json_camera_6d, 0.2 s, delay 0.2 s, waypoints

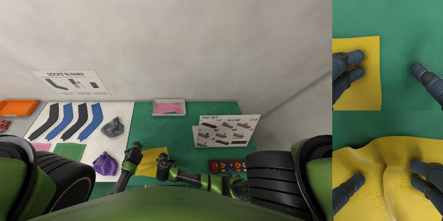R -19 393 830, 0 55 84, 3 84 -55, 57, tips 0 -38 145, 12 36 147, -12 37 147. L -207 316 874, -2 46 89, -24 -87 44, 57, tips 0 38 145, 12 -37 146, -12 -36 147. Base. Head 0 58. Camera 1730, 0 -53 -85
{"right": {"position": [-0.019, 0.393, 0.830], "rotation": [1.000, -0.020, 0.018, 0.027, 0.836, -0.548], "gripper": 0.057, "thumb": [0.000, -0.038, 0.145], "index": [0.012, 0.036, 0.147], "middle": [-0.012, 0.037, 0.147]}, "left": {"position": [-0.207, 0.316, 0.874], "rotation": [-0.971, 0.204, -0.123, -0.237, -0.866, 0.439], "gripper": 0.057, "thumb": [0.000, 0.038, 0.145], "index": [0.012, -0.037, 0.146], "middle": [-0.012, -0.036, 0.147]}, "base": [0.000, 0.000, 0.000], "head": [0.001, 1.013]}

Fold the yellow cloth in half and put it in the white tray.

{"right": {"position": [-0.019, 0.396, 0.833], "rotation": [1.000, -0.021, 0.018, 0.027, 0.835, -0.550], "gripper": 0.052, "thumb": [0.000, -0.033, 0.146], "index": [0.012, 0.032, 0.147], "middle": [-0.012, 0.033, 0.147]}, "left": {"position": [-0.207, 0.317, 0.875], "rotation": [-0.971, 0.204, -0.123, -0.237, -0.867, 0.439], "gripper": 0.058, "thumb": [0.000, 0.038, 0.146], "index": [0.012, -0.035, 0.147], "middle": [-0.012, -0.037, 0.147]}, "base": [0.000, 0.001, 0.000], "head": [0.007, 1.015]}
